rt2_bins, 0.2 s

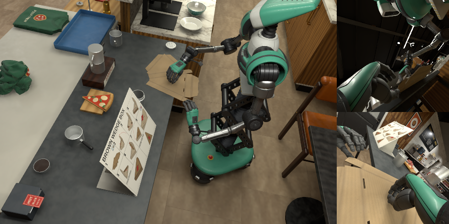R 464 5 896, 18 22 -96, 60 74 28, 1, tips 19 42 121, 21 58 126, 4 57 126, -12 58 122, -28 60 110. L 359 182 888, 50 -85 -16, 9 24 -97, 31, tips 15 -24 124, 21 -70 125, 4 -70 125, -12 -70 122, -27 -72 109. Base. Camera 482 1262 2096, -1 -64 -77, -99 -11 10

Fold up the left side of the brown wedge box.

0 128 128 129 128 128 128 144 126 129 129 128 128 128 128 128 128 128 128 128 128 128 128 134 120 128 128 128 128 172 128 128 128 128 128 128 128 128 128 128 128 128 128 128 128 128 128 128
